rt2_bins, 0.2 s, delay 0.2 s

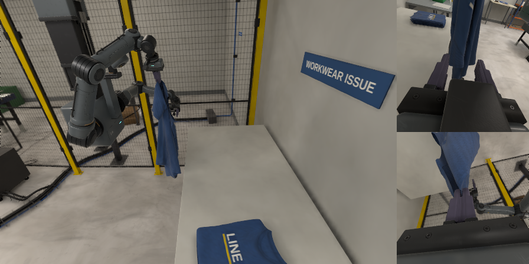R 382 64 1441, 3 34 -94, -100 7 0, 3. L 390 350 1089, 0 -98 -17, -100 0 0, 50. Base. Camera 644 -1038 1713, -4 87 -49, 100 2 -5

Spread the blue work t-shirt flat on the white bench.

0 128 128 128 128 128 128 255 128 128 128 128 128 128 118 128 128 128
